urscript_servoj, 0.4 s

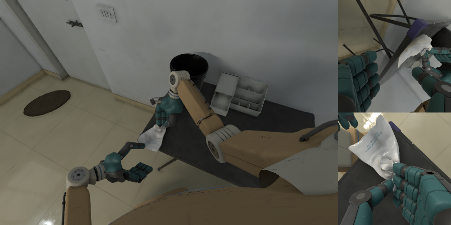R joints 26 7 73 26 -104 11, 501 -165 797, -14 29 -95, 99 -1 -15, 0, tips 0 -13 181, 43 7 184, 14 7 184, -14 7 184, -43 6 184. L joints -10 -3 92 60 -78 132, 359 12 785, 19 -86 -47, 76 -18 62, 77, tips 0 54 181, 43 -49 184, 14 -49 184, -14 -49 184, -43 -49 184. Torso joints 599. Camera 87 -26 1488, 55 -20 -81, -35 -94 0
servoj([0.4496, 0.1189, 1.2789, 0.4538, -1.8082, 0.1900]) # right
rq_move(255) # right
set_thumb([0.000, -0.013, 0.181]) # right
set_index([0.043, 0.007, 0.184]) # right
set_middle([0.014, 0.007, 0.184]) # right
set_ring([-0.014, 0.007, 0.184]) # right
set_little([-0.043, 0.006, 0.184]) # right
servoj([-0.1798, -0.0496, 1.6064, 1.0502, -1.3628, 2.3040]) # left
rq_move(129) # left
set_thumb([0.000, 0.054, 0.181]) # left
set_index([0.043, -0.049, 0.184]) # left
set_middle([0.014, -0.049, 0.184]) # left
set_ring([-0.014, -0.049, 0.184]) # left
set_little([-0.043, -0.049, 0.184]) # left
set_torso([0.599])

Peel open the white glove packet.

set_thumb([0.000, 0.016, 0.165]) # right
set_index([0.043, -0.005, 0.178]) # right
set_middle([0.014, -0.005, 0.178]) # right
set_ring([-0.014, -0.005, 0.178]) # right
set_little([-0.043, -0.005, 0.178]) # right
servoj([-0.2578, -0.0704, 1.6356, 1.0682, -1.2353, 2.0737]) # left
rq_move(147) # left
set_thumb([0.000, 0.048, 0.180]) # left
set_index([0.043, -0.046, 0.183]) # left
set_middle([0.014, -0.046, 0.183]) # left
set_ring([-0.014, -0.046, 0.183]) # left
set_little([-0.043, -0.046, 0.183]) # left
